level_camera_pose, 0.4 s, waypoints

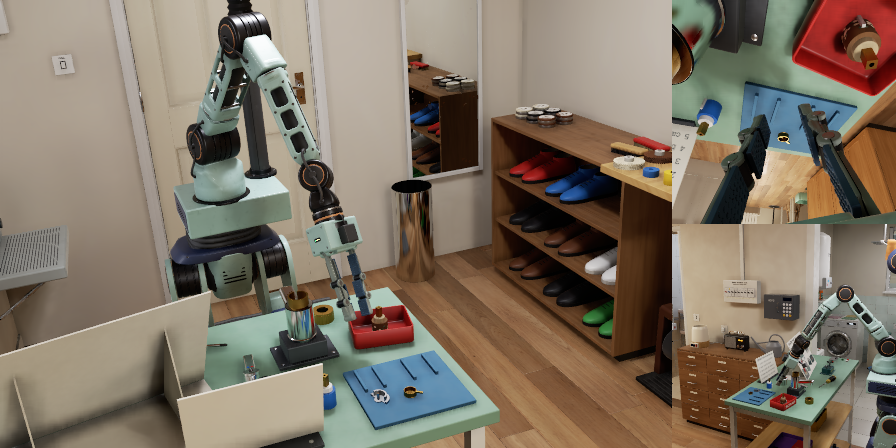R -18 722 1336, 22 87 -44, 69 18 70, 36. Base. Camera 838, -3 37 93, 100 8 0
R495681584522587456569518570036 B500500500

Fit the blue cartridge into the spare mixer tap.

R479683548539587470558502581036
